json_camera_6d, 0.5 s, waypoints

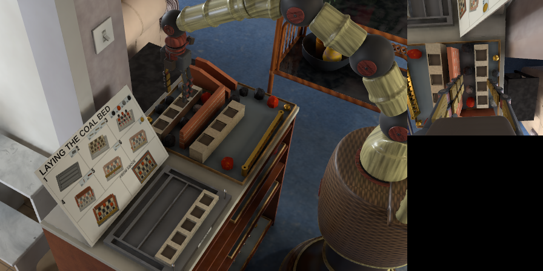R -91 -154 1781, -1 68 73, -86 -38 34, 63. Base. Camera 1369, 1 -68 -73
{"arm": {"position": [-0.091, -0.154, 1.781], "rotation": [-0.513, 0.625, -0.588, -0.858, -0.382, 0.343], "gripper": 0.063}, "base": [0.000, 0.000, 0.000]}

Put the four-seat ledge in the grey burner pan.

{"arm": {"position": [-0.096, -0.160, 1.849], "rotation": [-0.514, 0.628, -0.584, -0.858, -0.385, 0.341], "gripper": 0.062}, "base": [0.000, 0.000, 0.000]}
